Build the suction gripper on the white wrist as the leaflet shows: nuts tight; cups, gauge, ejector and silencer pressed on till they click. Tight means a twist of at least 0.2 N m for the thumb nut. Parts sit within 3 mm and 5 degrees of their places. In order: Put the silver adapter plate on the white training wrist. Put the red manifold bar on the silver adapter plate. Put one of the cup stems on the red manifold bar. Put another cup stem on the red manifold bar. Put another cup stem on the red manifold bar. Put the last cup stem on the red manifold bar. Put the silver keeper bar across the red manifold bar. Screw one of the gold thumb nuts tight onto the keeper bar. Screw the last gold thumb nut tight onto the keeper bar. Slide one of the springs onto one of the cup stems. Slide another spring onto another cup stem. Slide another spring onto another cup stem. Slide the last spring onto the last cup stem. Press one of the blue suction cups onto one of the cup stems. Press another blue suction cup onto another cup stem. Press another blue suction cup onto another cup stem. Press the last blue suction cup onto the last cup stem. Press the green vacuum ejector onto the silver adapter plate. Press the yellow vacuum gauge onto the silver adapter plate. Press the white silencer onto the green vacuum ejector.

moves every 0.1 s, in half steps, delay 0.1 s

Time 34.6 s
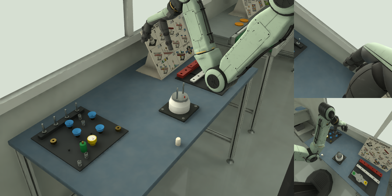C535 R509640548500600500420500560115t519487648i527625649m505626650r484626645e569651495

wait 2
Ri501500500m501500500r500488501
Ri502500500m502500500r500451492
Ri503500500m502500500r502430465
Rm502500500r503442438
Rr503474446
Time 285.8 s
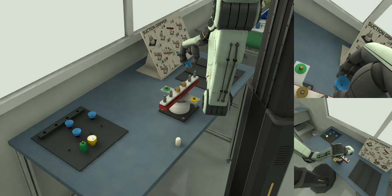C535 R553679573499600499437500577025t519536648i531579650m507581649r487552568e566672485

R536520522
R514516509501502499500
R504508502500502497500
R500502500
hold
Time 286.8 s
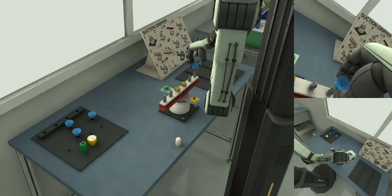C535 R558684576498600504439496579025t519536648i531579650m507581649r487552568e567673482

R500516500501500501500
R500516500
R500516500
R500512500
hold
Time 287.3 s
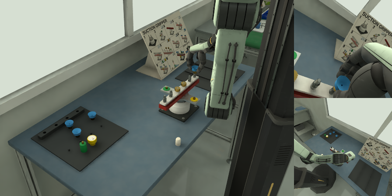C535 R558687576497600505439494579024t519536648i531579649m507580649r487552568e566674480

hold
R501502501
R501496501
hold
hold
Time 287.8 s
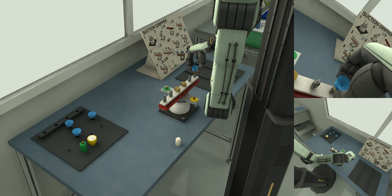C535 R558687576497600504438495579024t519536648i531579649m507580649r487552568e567674480

hold
Rt501517495i499491497m500492497
Rt500499500i500499500m500499500
Ri500501500m500501500
hold
Rt500501500i499501500m500501500
Rt500500499
Rt500496500i500504500m500505500r500500501
Rt500490500i500508500m500509500r500498505
Rt500490500i500509500m501507500r500497508
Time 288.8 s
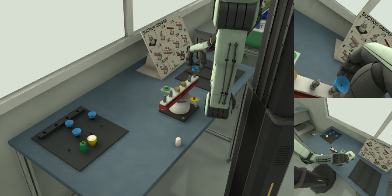C535 R559686576497600504439495579038t519529648i531585650m507587649r487551569e567674480

R499496499t500495500i500504500m501502500r500497508
R499476499i500499500r500499506
R496456498m500498500r500500504
R479456492i500498500
R456470483t500499500i500501500
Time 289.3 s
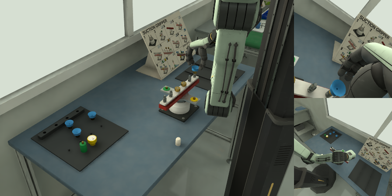C535 R557679575497600505439495579045t519524648i531588650m508588649r487549579e567673483

R426492474499500499500i500501500
R404508465m500501500
R398518460
R399522461499500501500
R400524463
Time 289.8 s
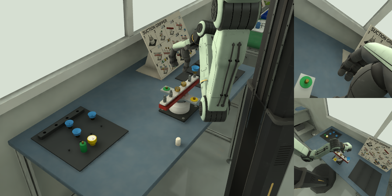C535 R532681566498600503439496579047t519523648i531589650m508589649r487549579e561675474

R402524464499498501500
R400524463
R400524463
R400524463500500500500
R400526463
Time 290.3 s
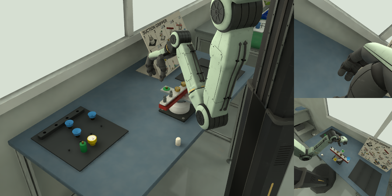C535 R504688556499600502438498579047t519523648i531589650m508589649r487549579e558676467

R399526464499500501500
R397524463
R397524463
R400524463
R400524463499500501500
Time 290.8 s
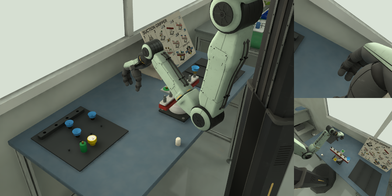C535 R476695545500600502439498579047t519523648i531589650m508589649r487549579e552675468

R399524464
R399524464
R399524464
R402526464499500501500
R404528465
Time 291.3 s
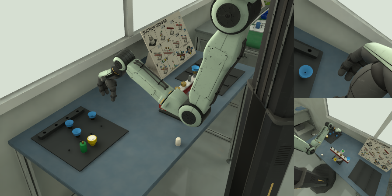C535 R448702535500600501439500579047t519523648i531589650m508589649r487549579e540673472

R415532471
R435534478499498501500
R462528488
R485520495
R497510500
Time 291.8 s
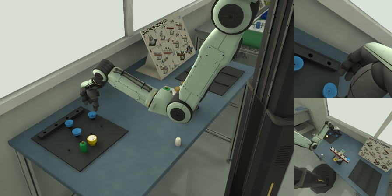C535 R433710529501600500438500579047t519523648i531589650m508589649r487549579e531670473

hold
hold
hold
hold
R497520500500502500500
R496540498
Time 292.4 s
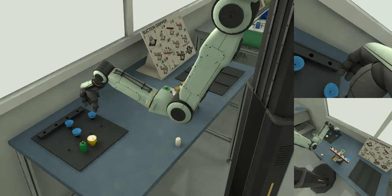C535 R433712530500600500439500579047t519523648i531589650m508589649r487549579e531670473

R497550497
R500550500t501501500i500498500m500499500
R501536501t501505500i500495500m500495500
R500518500t500508500i500492500m500492500
R500506500t500511500i500490500m500490500
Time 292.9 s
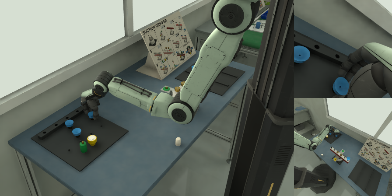C535 R432722529500600500439500579037t520528648i531584650m508584649r487549579e532671472

Rt500510500i500489500m500490500
Rt500502500i500495500m500501500
Rt501506498i499498499m500498499
Rt502520494i498493497m499492496r500500497
Rt503530490i498487495m499485494
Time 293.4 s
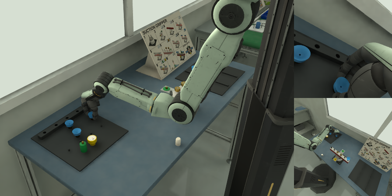C535 R432723529500600500439500579028t520533648i530579650m508580650r487549579e532671472

Ri498486495r500500496
Rt502529490i498484495m500485494r500500497
R500498500r500500497
R503482500t503530489r500500497
R511462503t503531489i498484495m499484494r500501497
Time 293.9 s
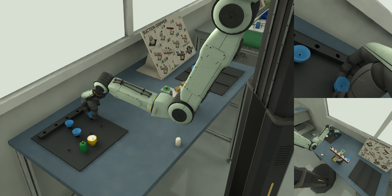C535 R433721529500600500439500579026t520534648i531578650m508579649r487549573e533671472

R538448512r500501497
R565442519t503532489i498483495r500501497
R585446526t503532488r500501497
R596452530
R597458531
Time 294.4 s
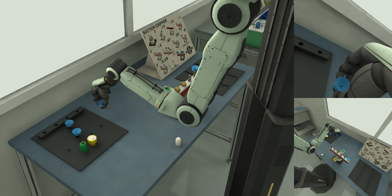C535 R451706535499600500439499579025t520534648i531578650m507579649r487551568e543674470

R597460531r500501499
R600462531
R600462531
R600464531
R601466533
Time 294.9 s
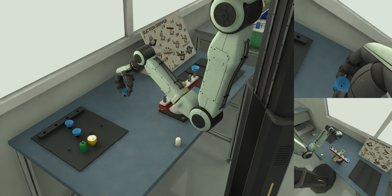C535 R478696544499600500439499579025t520535648i532578650m507579649r487552568e555676466

R601466533
R601468533
R601470533
R603472532
R604474533
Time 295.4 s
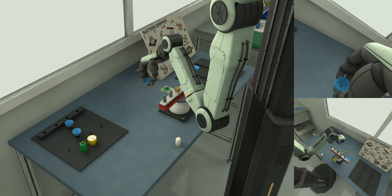C535 R506687552499600500439499579025t520535648i532578650m507579649r487552568e559676465

R606474535
R603474534
R603476534
R606480535
R603484534
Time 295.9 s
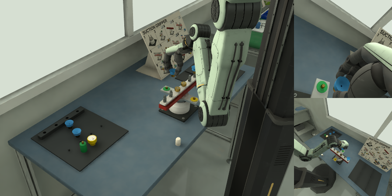C535 R535680561499600500439499579025t520535648i532578650m507579649r487552568e561675472

R588496529
R568506522
R540512512t502531488i497483494
R515512505
R504510502
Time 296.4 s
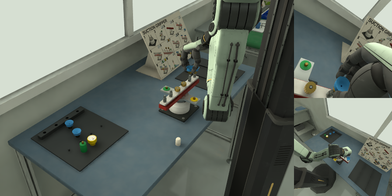C535 R550682566499600500439500579025t520534648i531577650m507579649r487552568e564674476

hold
R500500500
hold
hold
R500502500504498502500
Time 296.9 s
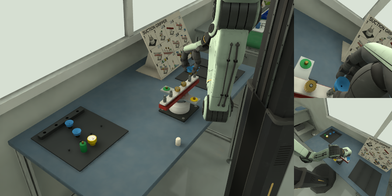C535 R551682566500600500439500579025t519534648i531577650m507579649r487552568e564675476

R500506497508498503500
R500512497507500502500
R499514499
R500516500
R500516500
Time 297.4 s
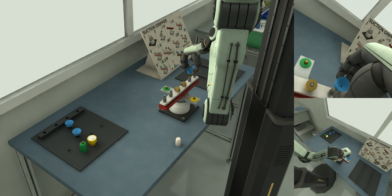C535 R551685566499600504438496579025t519534648i531577650m507579649r487552568e564675471

R500516500
R500512500
hold
hold
R501502501
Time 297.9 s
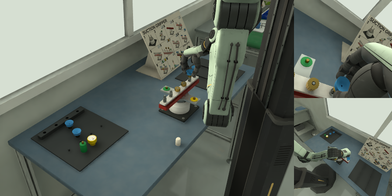C535 R550687566499600505438496579024t519535647i531577650m507579649r487552568e563675470

R501496501
hold
R500496500501500501500
hold
hold
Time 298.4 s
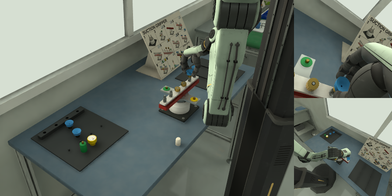C535 R550686566498600504438496579025t519534648i531578650m507580649r487552568e563675471

Rt501516496i498491498m500491497
R501498501t499500500i500499500m500499500
Rt500499500i500501500m500501500
hold
Rt500500499i500501499m500501499
hold
Rt500496500i500505500m500505500r500500501
Rt500492500i499509500m500507500r500498505
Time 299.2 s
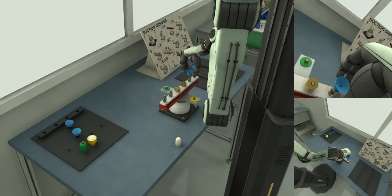C535 R551686566498600505438495579032t519531647i532581649m507583649r487552568e564675471

R499498499t500492501r500499506
R499496499t500496501i499503500m501502500r500499506
R499478499r500499506
R496458498r500499505
R478458487500496500500t500501500r500499504
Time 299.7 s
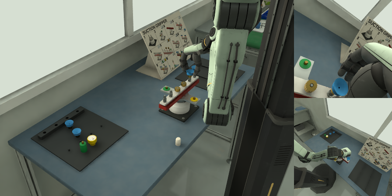C535 R550681566498600505438495579045t519524649i530588650m508588649r487549577e564675473

R455472476499494499500t500499500i500501500m500501500
R430490463497490500500t500499500
R411506454499488501500
R404516452500488500500
R404520449499486501500
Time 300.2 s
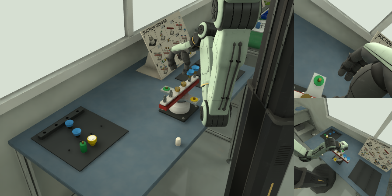C535 R530679556499600504431496573046t519523649i530589650m508589649r487549579e561676468

R405522450499486501500
R405522450499486501500
R405522450499486501500
R405524450499488501500
R405524450500488503500
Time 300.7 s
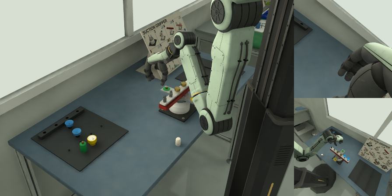C535 R504685542500600502423498563046t519523649i530589650m508589649r487549579e561676460

R404522452500486503500
R404522452499486501500
R404522452499488501500
R404522452499488501500
R405522450499486501500
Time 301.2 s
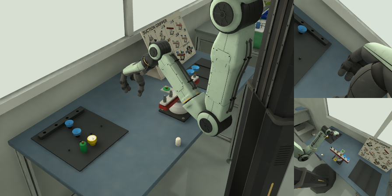C535 R477692528500600502416499554046t519523649i530589650m508589649r487549579e559676462

R405522450500486503500
R404524452500488503500
R404524452497488503500
R404522452497486503500
R404522452499486501500
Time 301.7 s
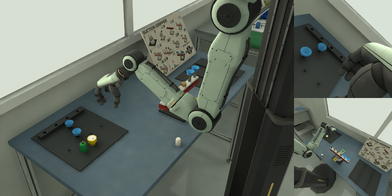C535 R451698514500600501409500542046t519523649i530589650m508589649r487549579e549675466

R404522452499488501500
R404524452499488501500
R408528453499486501500
R420532461500488503500
R438532469500492503500
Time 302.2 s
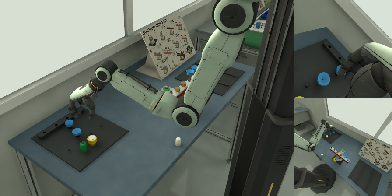C535 R426705502501600500405501531046t519523649i530589650m508589649r487549579e533672469

R463526482
R485520495500498503500
hold
R500504500
R500500500
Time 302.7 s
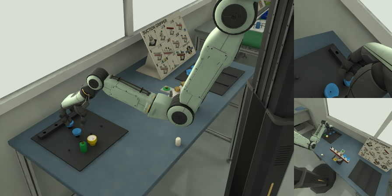C535 R421710499500600500404500529046t519523649i530589650m508589649r487549579e531671469

hold
R500502500
R500520500
R500538500
R500548500
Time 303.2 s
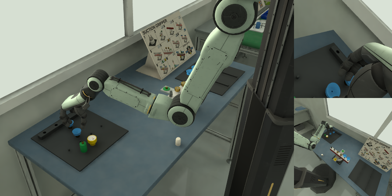C535 R420713499500600500404500529046t519523649i530589650m508589649r487549579e531671469

R500548500t500502500i500499500m500499500
R501536499t500505500i500496500m500496500
R501520499500500500500t500509500i500492500m500492500
R500508500t500510500i500490500m500490500
Rt500511500i500489500m500489500
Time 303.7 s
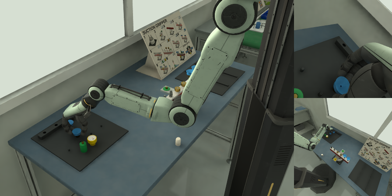C535 R421723499500600500404500529031t519531649i531581650m508582650r487549579e532671468

Rt501504499i500499500m500499500
Rt502518495i499495498m499494497r500500497
Rt503530489i498489496m499488494r500500496
Rt503531488i498485495m499485493
Rt502532488i498482495m500482493r500500497
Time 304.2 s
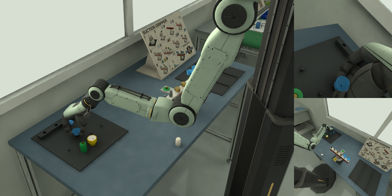C535 R420723499500600500404500529025t521536648i531580650m507580649r487549576e532671468

Rr500500497
R501496501r500500497
R503482500r500501497
R508466503r500501497
R530454513500502500500
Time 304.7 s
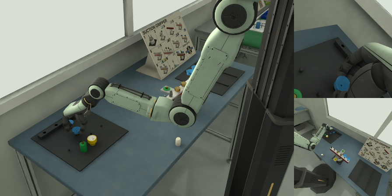C535 R421719499500600500404500529025t520535648i531579650m508580649r487550571e533671468

R555450523500504500500r500501497
R573454531499504499500
R584460538499504499500
R588466542499504499500r500501499
R588468545500504497500
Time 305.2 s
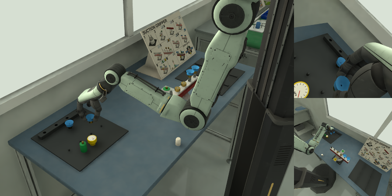C535 R441706508499600500406499533025t520535648i531579650m508580649r487551568e546674467

R587468546500504497500
R585470548500504497500
R586470549500504497500
R586468549499506499500
R587468546
